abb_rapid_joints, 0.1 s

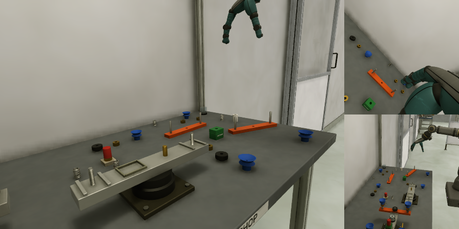R joints 10 -8 -4 96 9 56 -17, 462 -66 312, 0 0 -100, 100 -1 0, 81, tips 13 -9 104, 18 87 105, 3 89 105. Torso joints 519. Base. Camera 159 423 247, 76 -61 -23, -64 -77 -6
MoveAbsJ [10.2,-8.1,-4.1,95.8,9.3,56.4,-16.7], vmax, fine, tool0;
g_MoveTo 80.6;
Set_thumb [12.6,-8.9,103.8];
Set_index [17.8,87.0,105.0];
Set_middle [3.4,89.0,105.4];
Set_torso [518.9];
Set_base [0.0,0.0,0.0];

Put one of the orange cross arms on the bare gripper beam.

MoveAbsJ [11.8,-5.5,-6.3,99.6,10.4,50.1,-18.5], vmax, fine, tool0;
g_MoveTo 74.6;
Set_thumb [12.6,-0.9,105.8];
Set_index [17.8,82.0,106.0];
Set_middle [3.4,85.0,105.4];
